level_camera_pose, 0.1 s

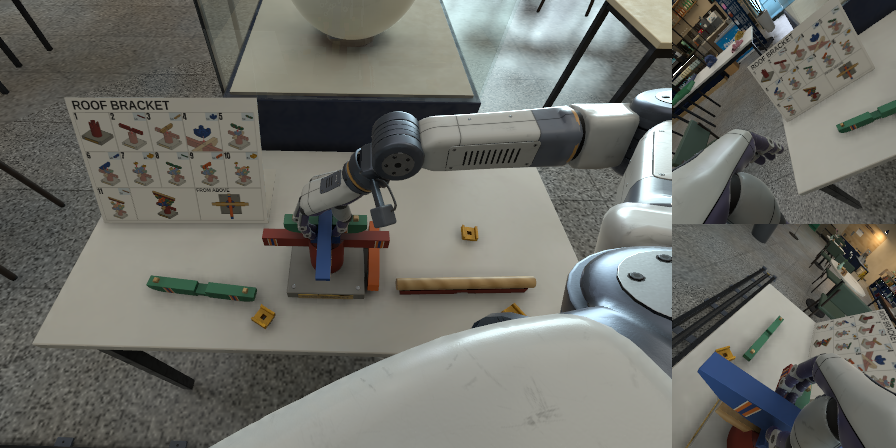R -21 505 343, 0 100 2, -100 0 4, 29, tips 14 25 124, 23 68 125, 6 69 125, -10 43 56, -22 42 51. L -488 392 97, 0 100 0, 15 0 -99, 96, tips 15 12 123, 21 -106 124, 4 -106 125, -13 -107 122, -28 -104 102. Base. Camera 1436, 0 82 58, 100 0 0
R495626336500600502400500504029t500500500i500500500m500500500r500500500l500500500 L378598274500600500515500401096t500500500i500500500m500500500r500500500l500500500 B500500500

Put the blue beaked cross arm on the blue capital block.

R495626336500600502400500504034t501497500i500503500m500503500r500499505l500499504
